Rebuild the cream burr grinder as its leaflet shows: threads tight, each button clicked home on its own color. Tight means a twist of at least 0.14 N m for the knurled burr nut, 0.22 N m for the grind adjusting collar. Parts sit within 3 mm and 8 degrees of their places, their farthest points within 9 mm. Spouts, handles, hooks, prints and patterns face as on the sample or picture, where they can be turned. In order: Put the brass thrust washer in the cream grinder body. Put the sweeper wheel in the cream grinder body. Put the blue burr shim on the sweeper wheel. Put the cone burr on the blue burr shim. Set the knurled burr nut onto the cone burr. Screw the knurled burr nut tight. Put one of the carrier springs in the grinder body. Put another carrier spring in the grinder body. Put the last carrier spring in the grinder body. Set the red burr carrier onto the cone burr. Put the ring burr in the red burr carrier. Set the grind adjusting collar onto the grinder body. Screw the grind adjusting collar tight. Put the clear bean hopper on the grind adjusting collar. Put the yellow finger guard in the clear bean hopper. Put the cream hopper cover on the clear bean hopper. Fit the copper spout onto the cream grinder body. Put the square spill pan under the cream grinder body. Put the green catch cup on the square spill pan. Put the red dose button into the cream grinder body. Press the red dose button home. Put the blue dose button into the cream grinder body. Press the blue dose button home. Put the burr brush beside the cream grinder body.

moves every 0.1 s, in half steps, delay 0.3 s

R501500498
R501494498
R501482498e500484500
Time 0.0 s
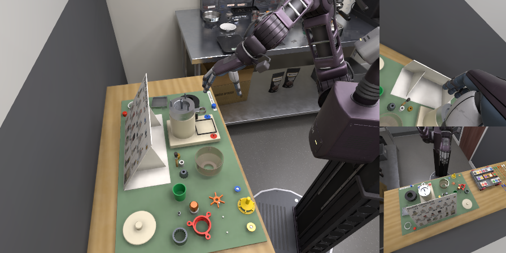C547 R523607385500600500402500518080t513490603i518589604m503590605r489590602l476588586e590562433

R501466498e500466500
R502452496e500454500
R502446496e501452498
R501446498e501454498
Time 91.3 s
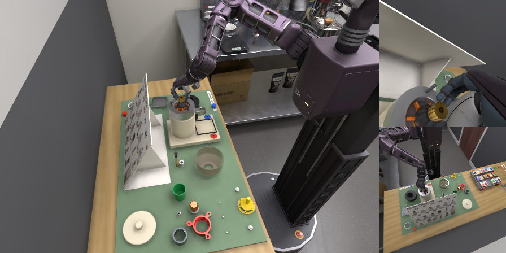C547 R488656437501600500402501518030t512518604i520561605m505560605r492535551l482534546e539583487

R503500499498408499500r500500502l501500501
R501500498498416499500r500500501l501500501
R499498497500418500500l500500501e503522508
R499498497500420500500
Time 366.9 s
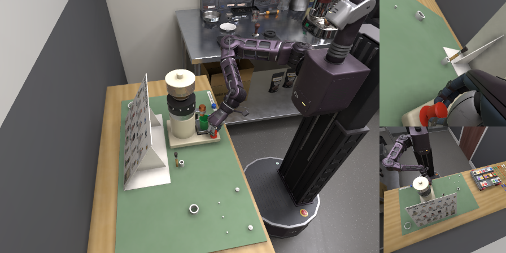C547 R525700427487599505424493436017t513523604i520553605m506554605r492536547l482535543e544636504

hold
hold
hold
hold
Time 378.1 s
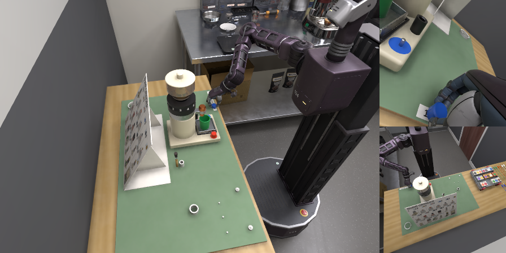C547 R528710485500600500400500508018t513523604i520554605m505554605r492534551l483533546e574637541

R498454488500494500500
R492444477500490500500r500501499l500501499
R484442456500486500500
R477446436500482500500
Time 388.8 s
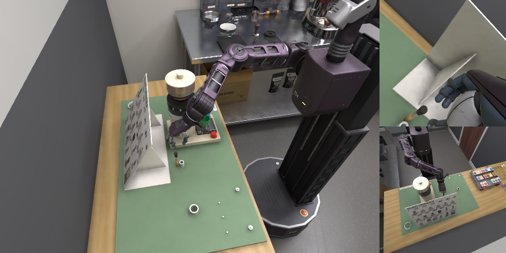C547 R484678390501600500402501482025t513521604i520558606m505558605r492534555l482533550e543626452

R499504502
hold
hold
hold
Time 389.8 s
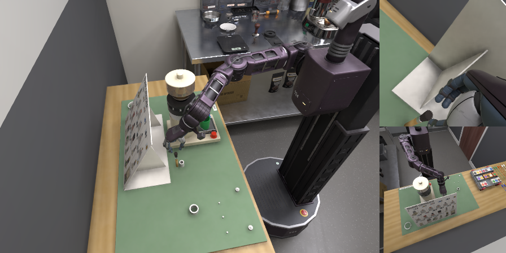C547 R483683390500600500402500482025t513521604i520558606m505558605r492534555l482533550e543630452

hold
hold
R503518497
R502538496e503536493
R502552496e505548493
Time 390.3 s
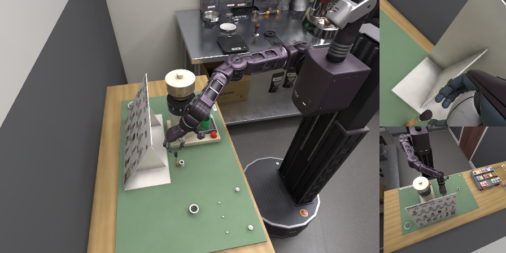C547 R483683391500600500402500482025t513521604i520558606m505558605r492534555l482533550e543630452

R501554498e507550494
R503544499500500500500e506542496
R502530501
R502516501
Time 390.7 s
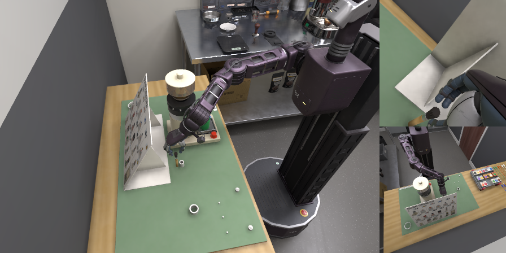C547 R483692390500600500402500482025t513521604i520558606m505558605r492534555l482533550e543638450

hold
R503500499
hold
hold
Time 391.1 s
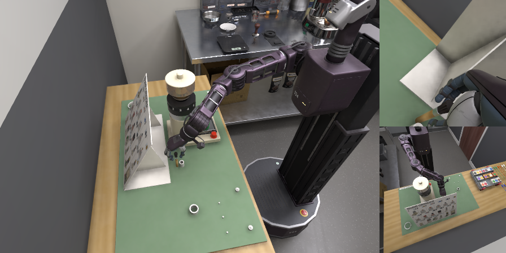C547 R483697390500600500402500482025t513521604i520558606m505558605r492534555l482533550e544642450

Rt500505500i500494500m500495500
hold
Ri500494500m500495500
Rt500504500i500494500m500495500
Rt500504500i500494500m500495500
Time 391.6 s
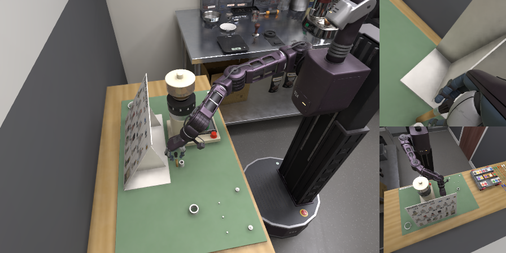C547 R483697390500600500402500482017t513524604i520554606m505555605r492534555l482533550e544642450

Rt500504500i500493500m500495500
Rt500504500i500493499m500495500
Rm500495500
Rt500503499i499498499m500499499
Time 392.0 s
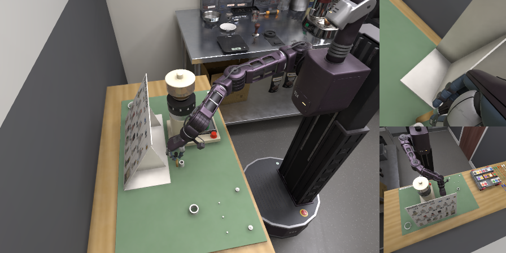C547 R483697390500600500402500482007t513528604i520547606m505549605r492534555l482533550e544642450

Rt501509497i498497499m500498498r500500498l500500498
Ri499498499
Ri499496499m500496498r500500497l501500498
Rt500507498m500495498l501500498
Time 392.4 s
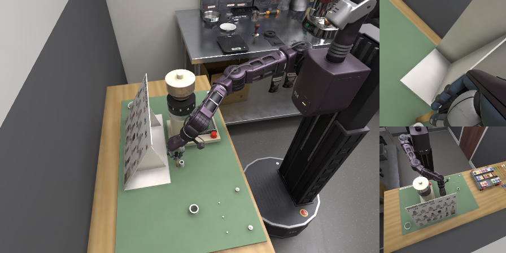C547 R483696390500600500402500482004t513529605i520544606m505548605r492534555l482533549e544642450

Rr500500498
Rr500500498l500500498
R503496499
R503488499r500500498l500501498
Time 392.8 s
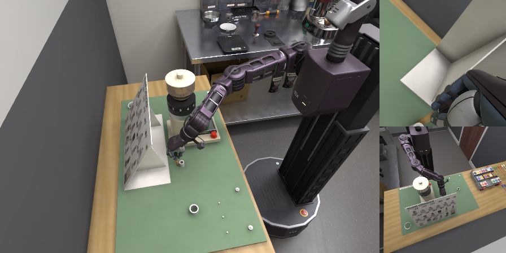C547 R483697390500600500402500482003t513530604i520544606m505548605r492534552l483533547e544642450

R503474499
R504456500
R510438502t501508498r499501499l500501499
R519418506500502500500
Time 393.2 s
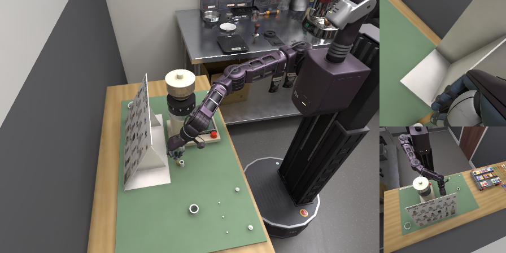C547 R483693390500600500402500482003t513530604i520544606m505548605r492533550l482534545e544641450

R531404509500504500500
R538394514500504500500e491430537
R541390515500504500500r500501499e498408536
R543392523500504500500e504394532
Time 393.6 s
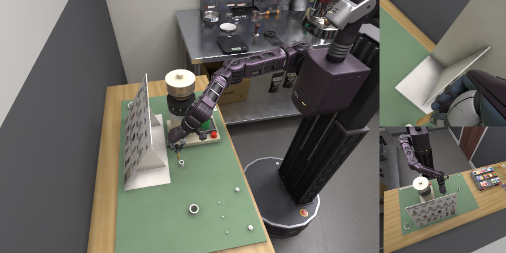C547 R486679391500600500401500483003t513530604i520544606m505548605r491534549l482535544e542633455

R543396527501506498500e516388533
R543396536501506498500e526384537
R546398541501506498500e536384539
R546402550500506500500e542390544
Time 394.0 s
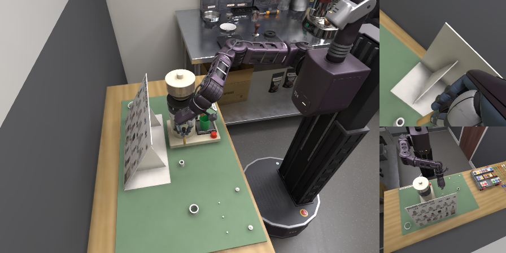C547 R494658395499600500401499486003t513530604i520544606m505548605r491535548l482535544e542613463

R545406558500506500500e551394548
R543416566500506500500e560402554
R543424577501508498500e560418563
R543438588501508498500e554442577
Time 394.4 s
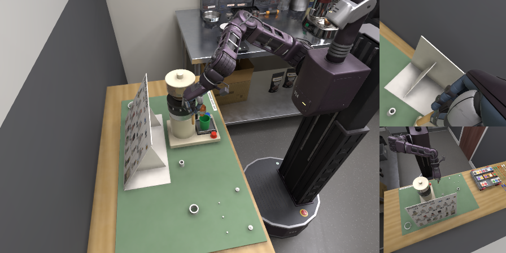C547 R503639405499600499401499490003t513530604i520544606m505548605r491535548l482535544e550591472

R541450598501506498500e555452584
R536468604500506500500e550468591
R530482604500506500500e543486592
R524504597501506498500
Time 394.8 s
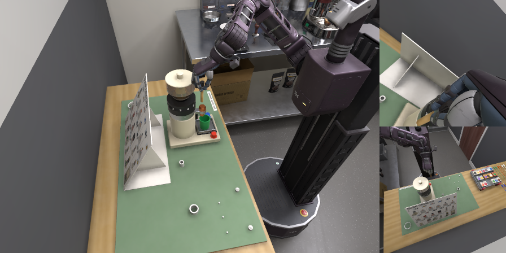C547 R511626422500600499400500495003t513530604i520544606m505548605r491535548l482535544e562577487

R515522587501506498500
R503544575503506499500
R494562565502506501500
R485584550502506501500
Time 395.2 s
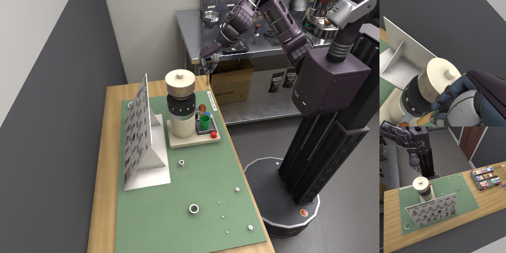C547 R516626442500600499400500499003t513530604i520544606m505548605r491535548l482535544e569577504

R479596539500506500500
R474604526e463560521
R471608518500504500500e455570513
R467610510500506500500e450576505
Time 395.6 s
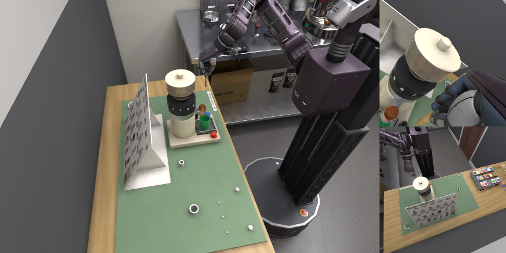C547 R514642454500600499400500503003t513530604i520544606m505548605r491535548l482535544e567585513

R468606504e453576497
R470594498500504500500
R476582496e467558490
R486560496e476552496
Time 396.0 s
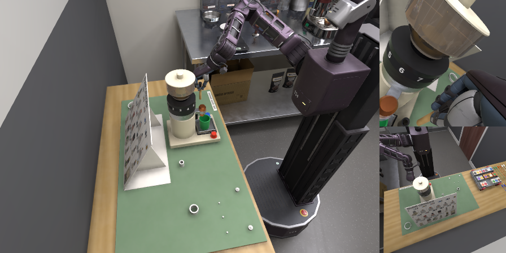C547 R506666457500600499400500506003t513530604i520544606m505548605r491535548l482535544e558599515

R496540498
R501520498
R501510498
hold
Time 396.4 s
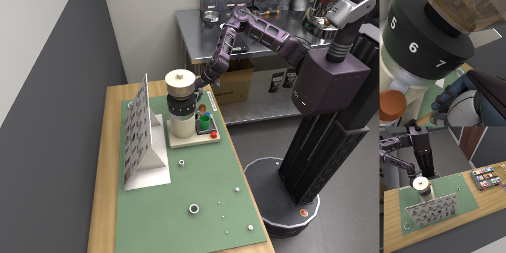C547 R503677456500600499400500507003t513530604i520544606m505548605r491535548l482535544e552609514

R503500499
hold
hold
hold
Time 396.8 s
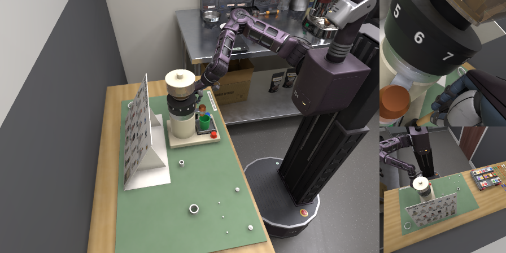C547 R503678456500600499400500507003t513530604i520544606m505548605r491535548l482535544e552610514

hold
hold
R502498496
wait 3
R503502499499502502500
R502506501
R504510502498500504500
R504510502497498503500i500498499
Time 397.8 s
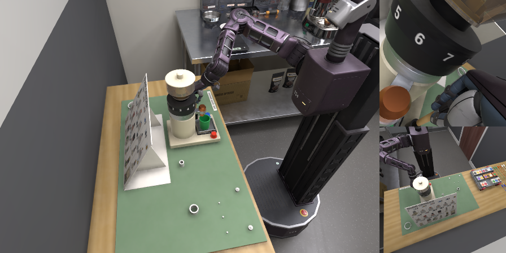C547 R503678456500600499400500507003t513530604i520544606m505548605r491535548l482535544e552610514

R504512502
R504512500
R503512499
R501510498499500502500
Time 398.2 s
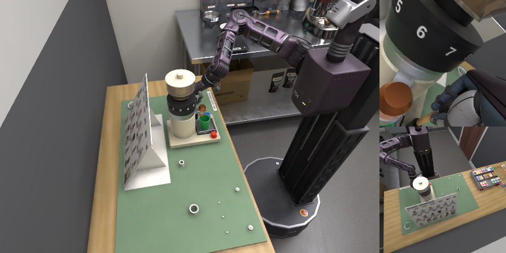C547 R503680457498600497400498507003t513530604i521544606m505548605r491535548l482535544e552612515

R501510498
R503512499
R503512499
R503510499
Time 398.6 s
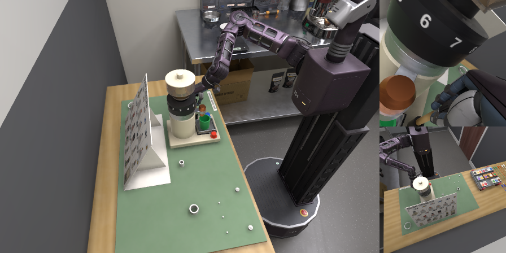C547 R503683457498600497400498507003t513530604i521544606m505548605r491535548l482535544e552614515

R502510496
R502512496
R501512498e497516501
R503512499e498518504
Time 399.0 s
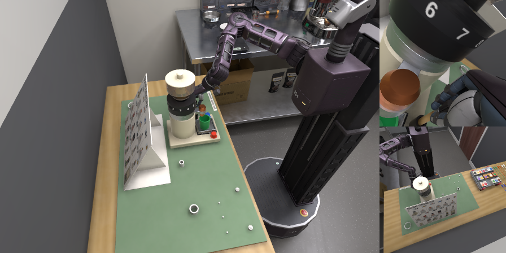C547 R504685457498600497400498507003t513530604i521544606m505548605r491535548l482535544e551615515

R503510499e498518504
R503510499
R501508498
R503506499
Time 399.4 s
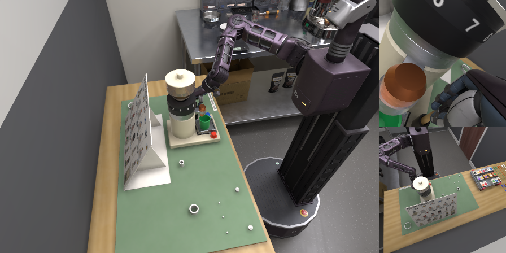C547 R504688457498600497400498507003t513530604i521544606m505548605r491535548l482535544e551618515

R503502499
hold
hold
Rt500505499i499499500m500496499
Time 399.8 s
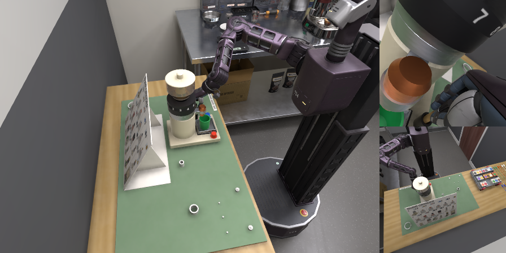C547 R504689457497600497400498507003t513530604i521544606m505548605r491535548l482535544e551619515

R501500498t500501500i500499500m500499500
Rt500498500i500501500m500502500
Rt500496500i500504500m500504500
Rt500494500i501509500m500507500r500500501l500500501
Rt500491500i500514500m500509500r500498502l500500502
Rt500495500i499510500m500506500r500499505l500500503
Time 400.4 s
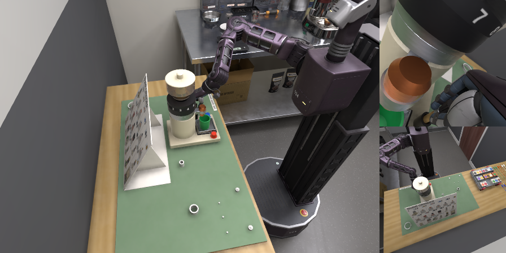C547 R504689457498600497400498507007t513528605i521545606m505550606r491535548l482535544e551619515

Rt499498500m500502500l501498504
Ri499501500r500500503
Rr500500502l500499502
Rr500500502l500500501
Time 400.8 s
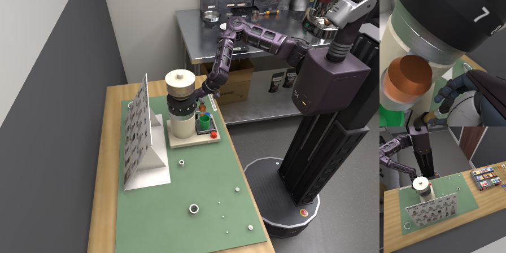C547 R504689457498600497400498507024t513521605i520558606m505558606r492534552l482534547e550619515

R503498499l500500502
hold
R503496499r500500501
R503492499
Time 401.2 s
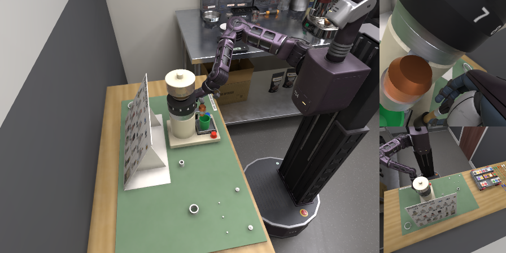C547 R504689457498600497400498507023t512522605i520558606m505557606r492534555l482533549e551619515

R503478499
R503464499
R503452499
R503454497
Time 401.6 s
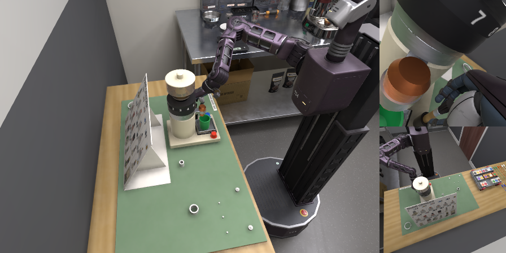C547 R504688457498600496400498507023t512522605i520558606m505557606r492534556l482533550e551618515

R503472497
hold
hold
R501498498
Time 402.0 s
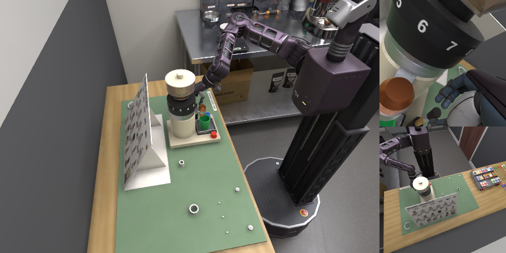C547 R504680457497600496400498507023t512522605i520558606m505557606r492534556l482533550e552615517

hold
R507494499t500493500i500507500m500507500
R523480501t500486500i500513500m500514500
R542462505
R560446506e527468523
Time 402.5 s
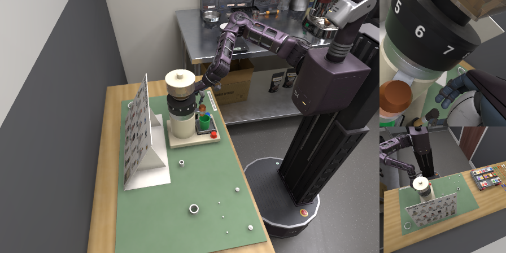C547 R504679457498600497400498507025t512520605i520559606m505558606r492534556l482533550e553614517

R573438503e531458520
R579434494e532444512
R578438485e530430495
R570448473e524420475
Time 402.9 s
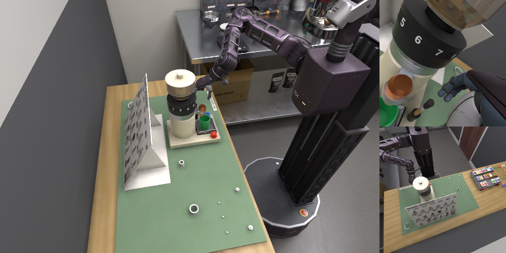C547 R515670458497600496400497507050t512508605i520570606m505571606r492534556l482533550e557609521

R558460462e515424459
R546478454e502442449
R536496457e496456448
R524516469e491472455
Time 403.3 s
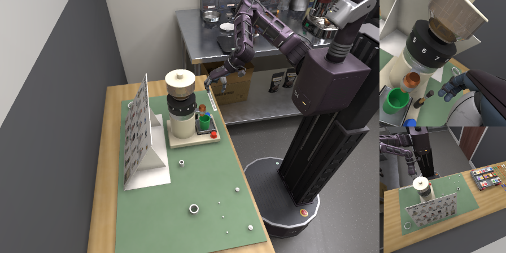C547 R528659453497600497400497507050t512508605i520570606m505571606r492534556l482533550e562594517

R512524481e489490469
R506518492
hold
hold
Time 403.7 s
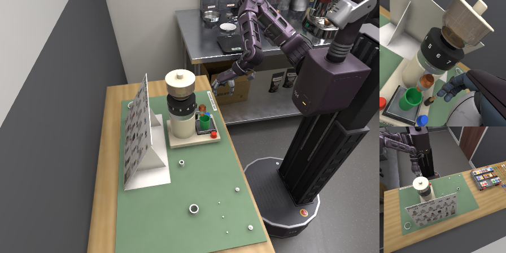C547 R534661447497600497400498507050t512508605i520570606m505571606r492534556l482533550e560588508

hold
hold
hold
hold
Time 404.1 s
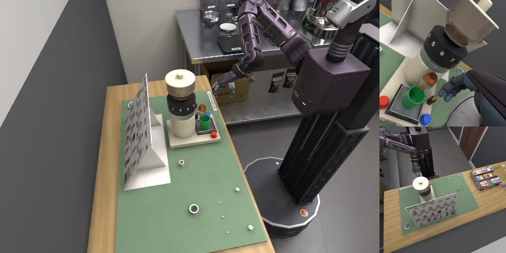C547 R534662447498600497400498507050t512508605i520570606m505571606r492534556l482533550e560588507

hold
hold
hold
hold
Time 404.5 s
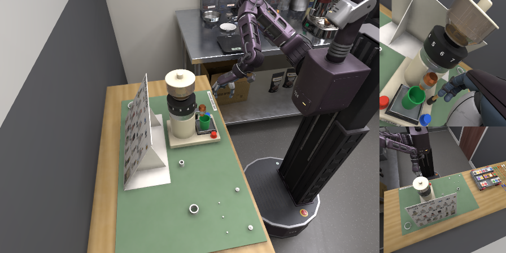C547 R534662447498600497400498507050t512508605i520570606m505571606r492534556l482533550e560589508

hold
hold
hold
hold
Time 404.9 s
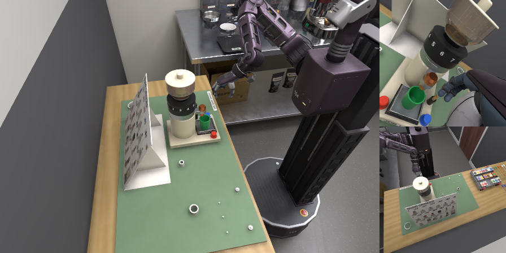C547 R534662447498600497400498507050t512508605i520570606m505571606r492534556l482533550e560589508

done
